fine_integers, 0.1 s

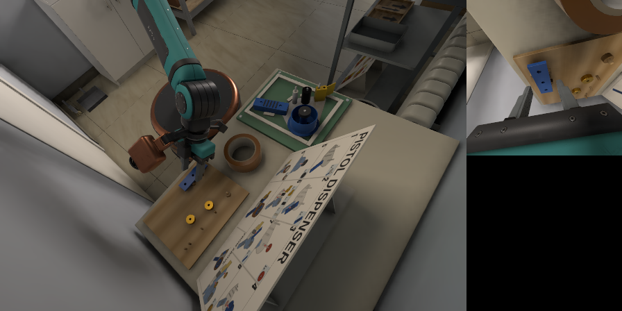R 628 -390 43, 0 -53 -85, 100 1 -1, 48. Camera 972 -441 605, -43 25 -87, 75 64 -19
62786,-39039,4339,18906,19232,-5496,4810

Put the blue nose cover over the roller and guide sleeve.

62806,-39401,3175,18900,19238,-5494,4810
